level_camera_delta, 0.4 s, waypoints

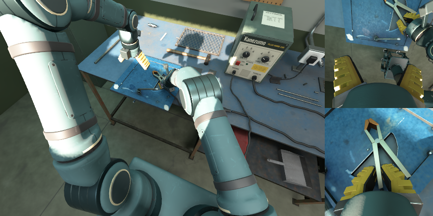R 10 677 617, -25 81 52, 90 0 44, 8. L -128 466 550, 0 100 0, 91 0 -41, 87. Camera 1570, 0 83 55, 100 0 0

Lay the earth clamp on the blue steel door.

R500501500499499500524 L500500500500500500501
